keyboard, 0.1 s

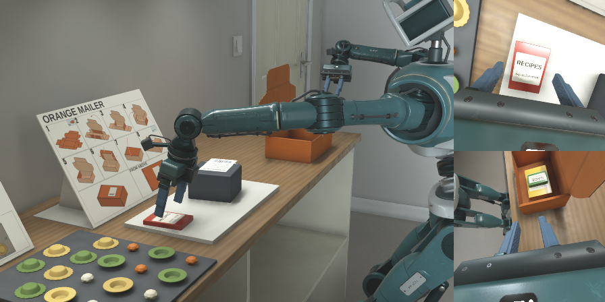R 390 371 2132, -30 71 -64, -90 1 43, 35. L -137 490 1285, -25 96 9, 36 1 93, 91. Base. Camera 548, 0 27 96, 100 0 0

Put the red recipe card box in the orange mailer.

L> a1 f4
